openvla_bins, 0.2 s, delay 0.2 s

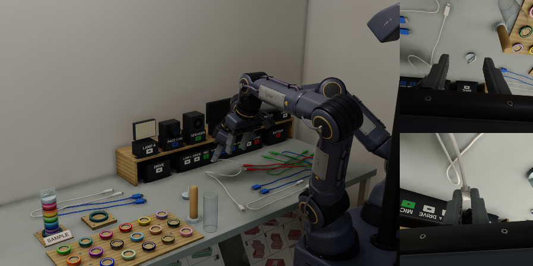R 60 89 1815, -36 83 42, -32 32 -89, 12. L 112 44 1505, -19 81 55, -79 20 -57, 48. Base. Camera 1593, 0 -94 -34

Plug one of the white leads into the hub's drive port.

119 132 152 139 164 155 1 128 128 128 128 128 128 111 128 128 128
